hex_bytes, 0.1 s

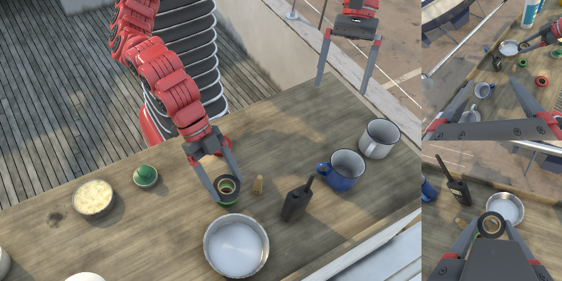R 38 715 384, 45 74 -50, -74 0 -67, 61. L 276 548 538, -17 73 -66, -92 11 37, 80. Camera 839, 0 81 58, 100 0 0

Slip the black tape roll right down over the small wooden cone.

82472E8348767F577E5E0800800800800800800000
